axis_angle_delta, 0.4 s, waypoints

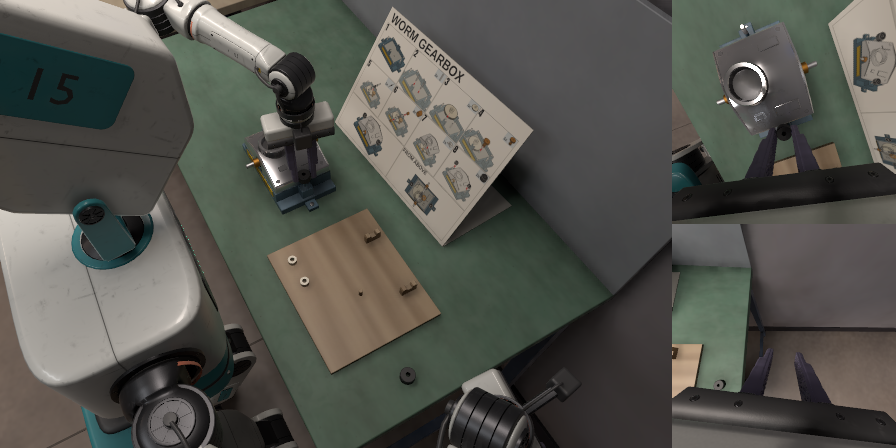R 452 -432 166, 46 -6 -89, -14 -99 0, 40. L 413 192 80, 0 0 -100, 98 -21 0, 27. Base. Camera 161 -445 936, 25 48 -84, 88 -48 -2

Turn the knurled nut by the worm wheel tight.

right position: 0.0 0.0 0.0; rotation: -0.16 0.47 0.87 0.7
left position: 0.0 0.0 0.0; rotation: 0.00 0.00 -1.00 50.5; gripper: 0.0
base: 0.0 0.0 0.0
